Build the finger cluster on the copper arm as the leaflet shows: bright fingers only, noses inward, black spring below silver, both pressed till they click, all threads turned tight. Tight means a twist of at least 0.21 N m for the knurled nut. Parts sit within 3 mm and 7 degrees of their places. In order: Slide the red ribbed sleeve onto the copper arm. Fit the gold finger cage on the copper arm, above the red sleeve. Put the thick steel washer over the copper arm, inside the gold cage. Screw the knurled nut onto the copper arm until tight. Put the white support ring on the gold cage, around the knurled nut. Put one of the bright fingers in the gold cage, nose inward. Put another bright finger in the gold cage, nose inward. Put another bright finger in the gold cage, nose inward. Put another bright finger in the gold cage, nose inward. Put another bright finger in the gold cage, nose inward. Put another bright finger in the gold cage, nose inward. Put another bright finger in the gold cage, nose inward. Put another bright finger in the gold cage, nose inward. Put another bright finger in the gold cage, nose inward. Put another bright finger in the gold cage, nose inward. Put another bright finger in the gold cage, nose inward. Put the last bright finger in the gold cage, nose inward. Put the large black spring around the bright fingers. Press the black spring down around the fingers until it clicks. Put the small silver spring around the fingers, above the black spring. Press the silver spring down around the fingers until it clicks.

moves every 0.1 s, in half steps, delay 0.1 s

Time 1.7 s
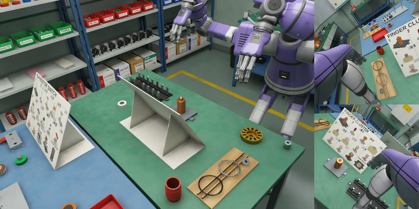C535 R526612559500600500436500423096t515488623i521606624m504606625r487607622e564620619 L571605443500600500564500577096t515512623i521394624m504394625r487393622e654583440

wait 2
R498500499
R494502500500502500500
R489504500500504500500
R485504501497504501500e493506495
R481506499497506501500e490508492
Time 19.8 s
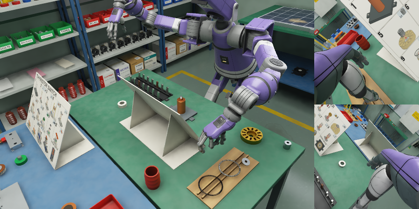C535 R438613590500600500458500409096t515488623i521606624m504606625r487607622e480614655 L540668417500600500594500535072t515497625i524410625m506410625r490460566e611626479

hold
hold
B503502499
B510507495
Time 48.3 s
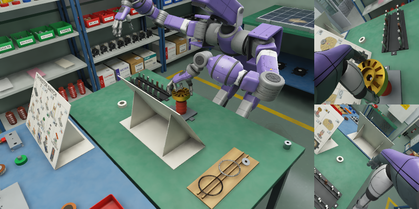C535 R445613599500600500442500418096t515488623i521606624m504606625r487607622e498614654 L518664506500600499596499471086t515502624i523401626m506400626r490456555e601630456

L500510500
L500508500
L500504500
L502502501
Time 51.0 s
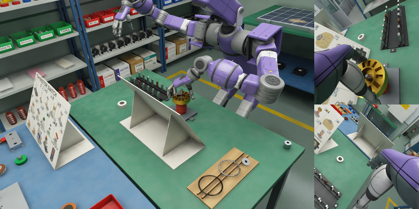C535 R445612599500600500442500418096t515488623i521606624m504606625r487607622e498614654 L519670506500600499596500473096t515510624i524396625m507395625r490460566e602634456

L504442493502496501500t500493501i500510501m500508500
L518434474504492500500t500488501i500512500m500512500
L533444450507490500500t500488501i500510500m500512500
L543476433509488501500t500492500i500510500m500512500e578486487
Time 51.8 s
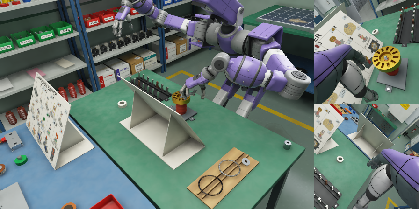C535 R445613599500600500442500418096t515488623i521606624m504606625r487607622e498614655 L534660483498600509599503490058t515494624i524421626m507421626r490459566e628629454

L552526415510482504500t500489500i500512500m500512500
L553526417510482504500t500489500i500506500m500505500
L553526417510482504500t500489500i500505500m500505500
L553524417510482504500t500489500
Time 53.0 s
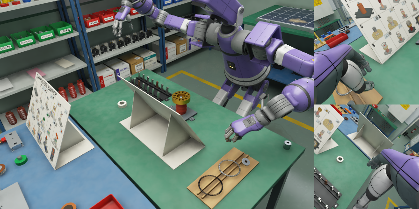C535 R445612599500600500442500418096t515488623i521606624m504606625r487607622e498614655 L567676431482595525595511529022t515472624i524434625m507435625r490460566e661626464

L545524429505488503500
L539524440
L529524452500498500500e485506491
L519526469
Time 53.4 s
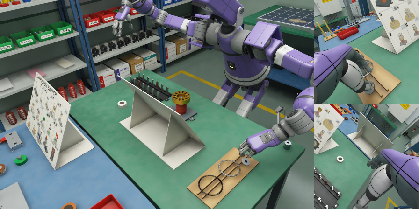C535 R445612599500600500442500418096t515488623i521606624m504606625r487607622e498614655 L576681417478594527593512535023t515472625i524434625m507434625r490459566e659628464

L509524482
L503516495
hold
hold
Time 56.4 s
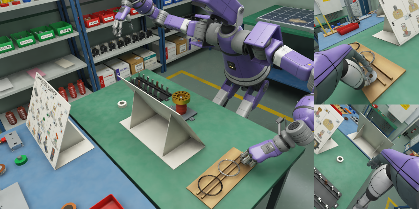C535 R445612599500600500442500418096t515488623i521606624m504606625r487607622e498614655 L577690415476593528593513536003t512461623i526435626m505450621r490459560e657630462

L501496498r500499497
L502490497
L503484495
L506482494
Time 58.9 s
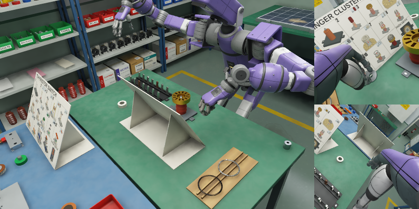C535 R445612599500600500442500418096t515488623i521606624m504606625r487607622e498614654 L543666470490599512594506534003t512460623i526435626m505450621r490458556e644629457

L448480581493500493500
L448480581494500494500
L448480581495502497500e386492503
L450484577495502497500e387486513
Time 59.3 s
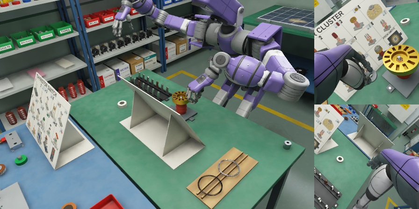C535 R445612599500600500442500418096t515488623i521606624m504606625r487607622e498614654 L531661488495600506594503534003t512460623i526435626m505450621r490458556e619631454

L456494569e406492515
L465504558
L476518539
L487528520
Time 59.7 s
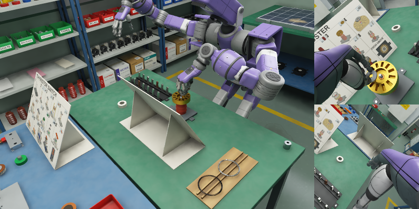C535 R445613599500600500442500418096t515488623i521606624m504606625r487607622e498614655 L521659503496600504594502534003t512460623i526435626m505450621r490458556e599629457

L496522507
hold
hold
hold
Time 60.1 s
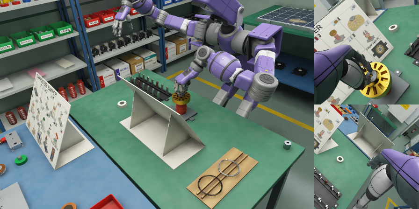C535 R445612599500600500442500418096t515488623i521606624m504606625r487607622e498614654 L520663506496600504594502533003t512460623i526435626m505450621r490458556e596632458

L501502498498498499500
L501504498
L500504500498500499500
L500506500
L500506500
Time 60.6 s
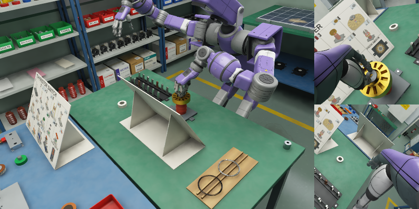C535 R445612599500600500442500418096t515488623i521606624m504606625r487607622e498614655 L520664505497600503594502534003t512460623i526435626m505450621r490458556e596632458

L500506500
L500504500
L500502500
hold
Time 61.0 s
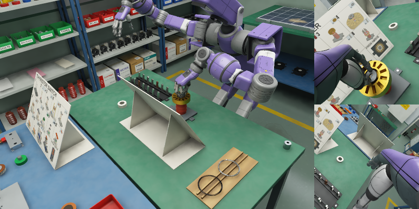C535 R445612599500600500442500418096t515488623i521606624m504606625r487607622e498614655 L520665505497600503594502534003t512460623i526435626m505450621r490458556e596633458

hold
L500500500t505483493i496516495m500499500
Lt504495497i497509497m501493502r500501504
Lt503508501i498501499m501486504r500501505
Lt502513502i499498499m501485504r500501505
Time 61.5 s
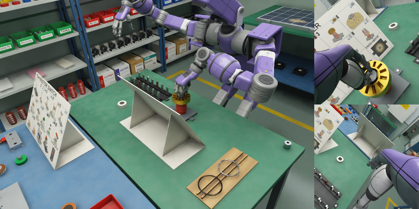C535 R445612599500600500442500418096t515488623i521606624m504606625r487607622e498614655 L520666505497600503594502534004t513460623i525435626m505448621r490458557e596633458

Lt501514502i499498499r500501506
Lt500509501r500501505
Lt500506500
Lt500502500
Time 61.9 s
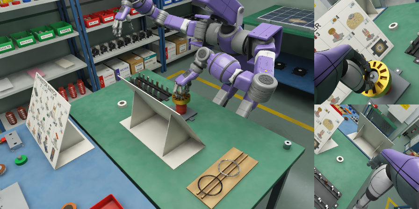C535 R445612599500600500442500418096t515488623i521606624m504606625r487607622e498614655 L520665505497600503594502534025t515473624i524433625m506433625r490460565e596633458

hold
hold
L504462498t500504500i500497500m500496500
L510422492t500506500i500495500m500495500
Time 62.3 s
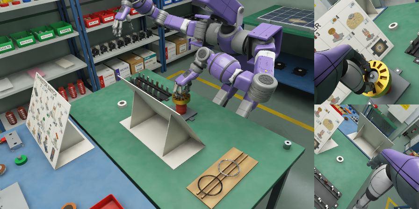C535 R445612599500600500442500418096t515488623i521606624m504606625r487607622e498614655 L520665505497600503594502534027t515475624i524433625m506433625r490460566e596633458

L532414470t500504500i500496500
L558434447498500499500t500501500e576462476
L579466429e613476475
L587500419
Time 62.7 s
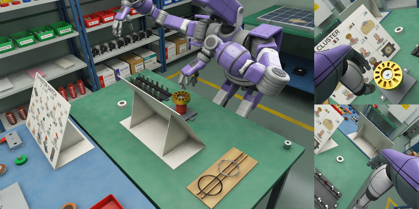C535 R445613599500600500442500418096t515488623i521606624m504606625r487607622e498614655 L529649497496600502594503534036t515479624i524428625m506428625r490460566e603624455

L589524416
L587534419499500497500
L588536420
L590536421
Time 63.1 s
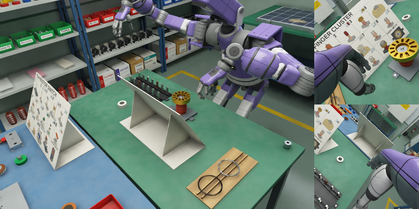C535 R445612599500600500442500418096t515488623i521606624m504606625r487607622e498614654 L548654479497600502594502534035t515479624i524428625m506428625r490460566e635626454

L594538424499500497500
L595536429
L597536433
L600536439498500499500e589460578
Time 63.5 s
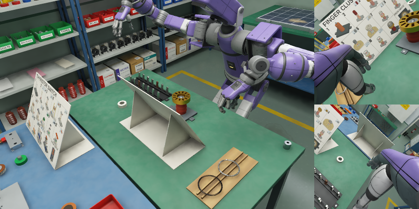C535 R445612599500600500442500418096t515488623i521606624m504606625r487607622e498614655 L569662463499600502594501534035t515479624i524428625m506428625r490460566e665621467

L604536441e579468578
L606536445e562468575
L607536448e548474567
L605536451499500497500
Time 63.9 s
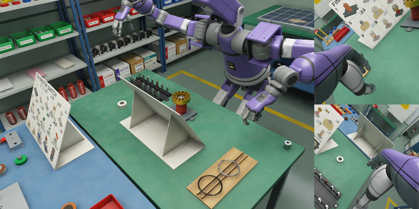C535 R445613599500600500442500418096t515488623i521606624m504606625r487607622e498614655 L592670451499600501594501534035t515479624i524428625m506428625r490460566e682613484

L607536451
L603538455499500497500
L592536457
L575532466e512516519
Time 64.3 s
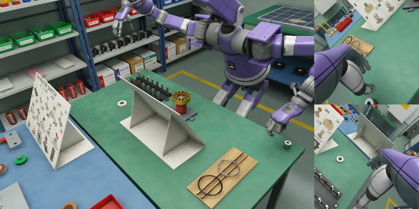C535 R445612599500600500442500418096t515488623i521606624m504606625r487607622e499614655 L617679439499600501594500534035t515479624i524428625m506428625r490460566e690611496

L552532476e506518509
L533530485
L514518492
L504506498498500499500
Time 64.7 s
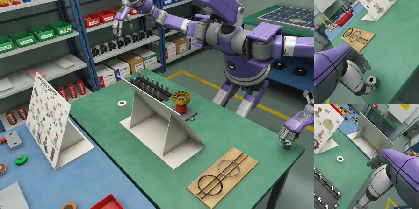C535 R445612599500600500442500418096t515488623i521606624m504606625r487607622e498614655 L625684435500600501594500534035t515479624i524428625m506428625r490460566e691614497

hold
hold
L499508502
L499518502
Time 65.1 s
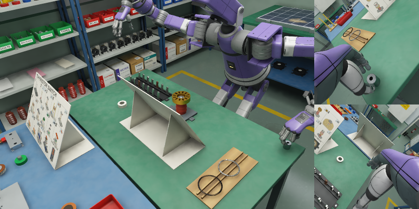C535 R445612599500600500442500418096t515488623i521606624m504606625r487607622e498614655 L625685435500600500594500534035t515479624i524428625m506428625r490460566e691614497

L500520500
L498518499
L498514499
L500508500
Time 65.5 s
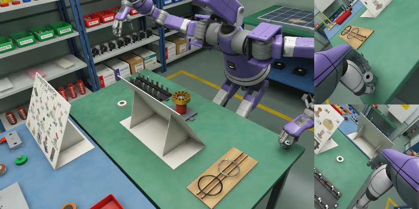C535 R445612599500600500442500418096t515488623i521606624m504606625r487607622e498614655 L625689435500600500594500534035t515479624i524428625m506428625r490460566e690614496

hold
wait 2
L500502500t500495500i500504500m500505500
hold
Lt500495500i500504500m500505500
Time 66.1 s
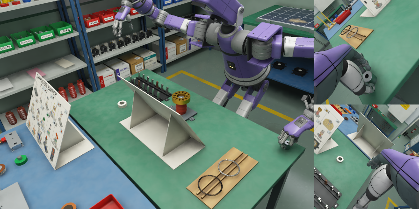C535 R445612599500600500442500418096t515488623i521606624m504606625r487607622e498614655 L625690435500600500594500534031t515477624i524430625m506430625r490460566e690615496

Lt500496500i500504500m500505500
Lt500496500i500504500m500505500
Lt500501500i500504500m500505500
Li500505500m500501500
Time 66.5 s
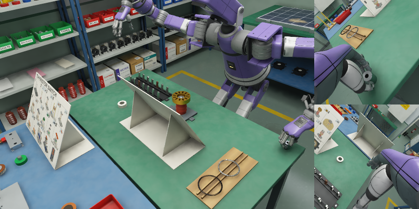C535 R445612599500600500442500418096t515488623i521606624m504606625r487607622e498614655 L625690435500600500594500534022t515473625i524435625m506436626r490460566e690615496

Lt500495499i499501500m500502499
Lt501486497i499503499m500504498r500500498
Lt502479495i499505498m500508497r500500497
Lt501485496m500507497
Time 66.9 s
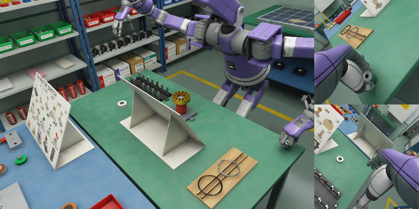C535 R445612599500600500442500418096t515488623i521606624m504606625r487607622e498614655 L625690435500600500594500534020t515471624i524436625m506437625r490460564e690615496

Lt501486496i499507498m499508497r500500497
Lt501486496i499508498r500500497
Lt501485496
Lm500508497r500499497
hold
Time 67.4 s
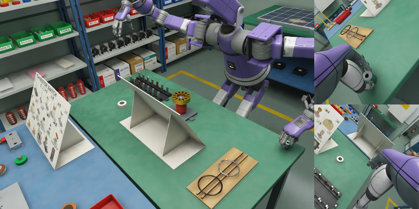C535 R445612599500600500442500418096t515488623i521606624m504606625r487607622e498614655 L625690435500600500594500534019t515471624i524436625m506437625r490460561e690615496

Lt501484495m500508497r500499497
L495496501t501483495i499508498r500499497
L469476509500492500500m500509497
L441456516500484500500i498509497r500499498
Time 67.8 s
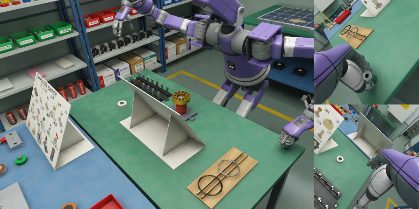C535 R445612599500600500442500418096t515488623i521606624m504606625r487607622e498614655 L625690436500600500594500534019t515471624i524436625m506437625r490458557e690614495

L425456522501476498500t501481494i498510497m500510496r500499499
L419468525500470500500
L413476527500466500500
L411478527502460501500e478532459
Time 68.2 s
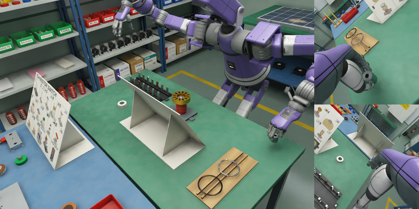C535 R445612599500600500442500418096t515488623i521606624m504606625r487607622e498614655 L610682440501600500587499550019t515471624i524436625m507437626r490457555e687607492

L409478526499456502500e468558445
L400474526499450502500
L390470531499442502500
L383470539500438500500
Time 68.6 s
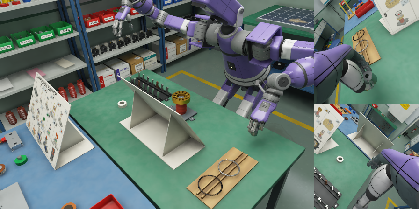C535 R445612599499600500442500418096t515488623i521606624m504606625r487607622e498614654 L589677446501600501566499575019t515471624i524436625m507437626r490457555e678616479

L381468549500434500500e320560388
L394470555500438500500e305544416
L418476550498450499500e327524453
L434482551501458498500e354498474
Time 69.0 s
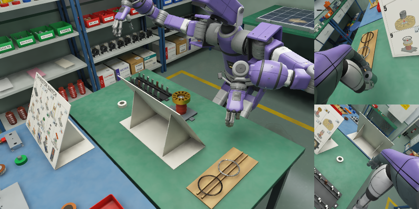C535 R445612599500600500442500418096t515488623i521606624m504606625r487607622e498614655 L564670456499600500525500597019t515471624i524436625m507437626r490457555e643628456

L433482555501458498500e358446486
L434480563501456498500e359400505
Re502500501 L431474570500450500500e355388526
L428472583500446500500e352404550
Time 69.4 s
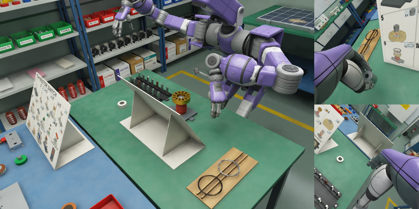C535 R445612599500600500442500418096t515488623i521606624m504606625r487607622e498614654 L550666468500600500492500600019t515471624i524436625m507437626r490457555e611618454

L425470592501446498500e356420571
L423470596501450498500e370422590
L419472598500452500500e386420606
L425480592500464500500e407432610
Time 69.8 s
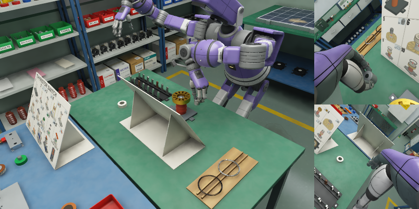C535 R445613599500600501442500418096t515488623i521606624m504606625r487607622e498614654 L533660487501600500454500589019t515471624i524436625m507437626r490457555e580599468

L439492577502482501500e434452596
L457510556e455480566
L474524531e470506533
L490522513e485514509
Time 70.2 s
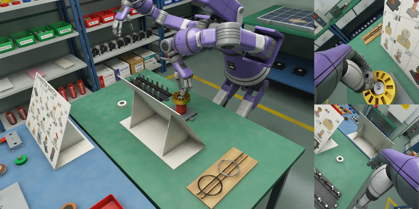C535 R445612599500600500442500418096t515488623i521606624m504606625r487607622e498614654 L520658504500600499438501579019t515471624i524436625m507437626r490457555e564588489

L498508503e497504501
hold
L500500500
hold
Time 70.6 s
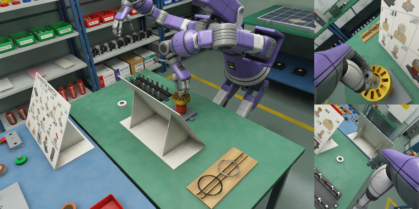C535 R445612599500600500442500418096t515488623i521606624m504606625r487607622e498614655 L518661506500600500439500579019t515471624i524436625m507437626r490457555e562590491

L500502500
L502502501503498499500
L502504501504498498500
L502504501501500498500
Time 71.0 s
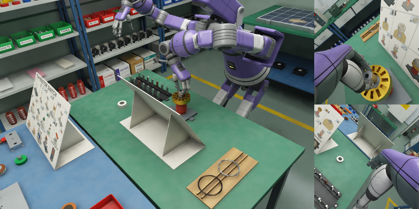C535 R445612599500600500442500418096t515488623i521606624m504606625r487607622e498614655 L518661506501600501438499579019t515471624i524436625m507437626r490457555e562590490

L500504500
L500504500
L500506500
L500506500
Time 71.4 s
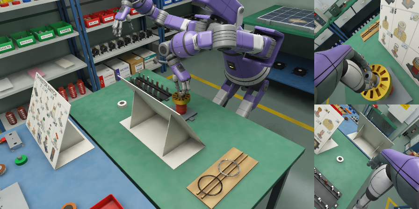C535 R445612599500600500442500418096t515488623i521606624m504606625r487607622e498614655 L518663506501600501438500579019t515471624i524436625m507437626r490457555e562591490

L500504500
L500502500
hold
hold
L500502500500546500500
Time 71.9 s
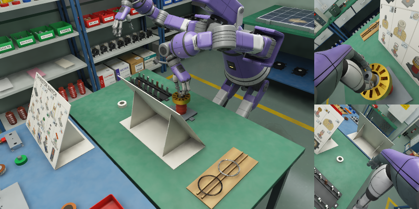C535 R445612599500600500442500418096t515488623i521606624m504606625r487607622e498614655 L518663506501600501438500579019t515471624i524436625m507438625r490457555e561591490

L500500500500592500500
L501500498500608500500t502482494i499509497m499509496e539474470
L500500500500608500500e548490452
L500500500500608500500
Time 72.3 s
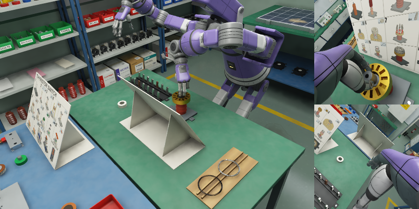C535 R445612599500600500442500418096t515488623i521606624m504606625r487607622e498614655 L518663506502600500498500600019t516471624i524436625m506438625r490457555e567587486

L499500497500610500500t500483495i499508497m500508497
L498500499500608500500
L500500500500606500500
L500500500500608500500e588522441
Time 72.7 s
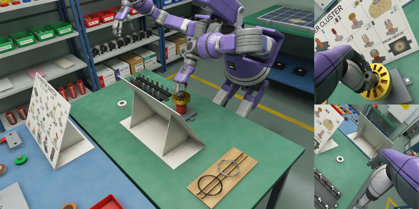C535 R445612599500600500442500418096t515488623i521606624m504606625r487607622e498614654 L518663506502600498572500570019t515471624i524436625m506438625r490457555e580589473

L500500500500606500500
L500500500501596498500e569520465
L501502498503588499500
L500502500503582499500t501484495
